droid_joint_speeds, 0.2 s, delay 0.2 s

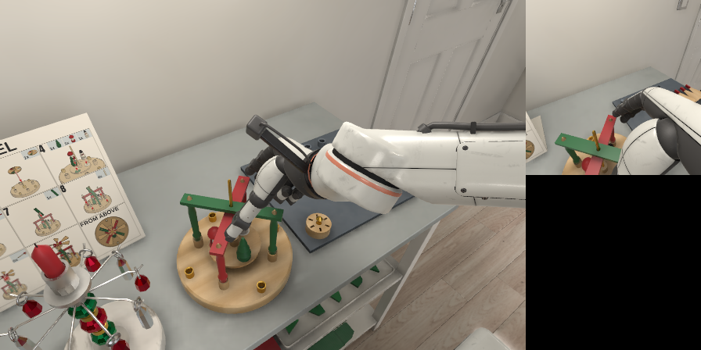R joints -32 -16 125 -54 47 105, 546 215 204, 36 46 -81, 70 -71 -9, 136, tips 21 -15 175, 33 148 177, 9 149 178, -14 57 94, -30 56 84. Torso joints 395. Base. Camera 188 417 644, 61 -40 -68, -55 -84 1

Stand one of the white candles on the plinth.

[0.07, -0.03, -0.10, 0.15, 0.06, -0.29, 0.16, -0.001, 0.045, -0.001, 0.000, -0.053, 0.002, 0.000, -0.046, 0.000, 0.000, 0.000, 0.000, 0.000, 0.000, 0.000, 0.000, 0.000, 0.000, 0.00]
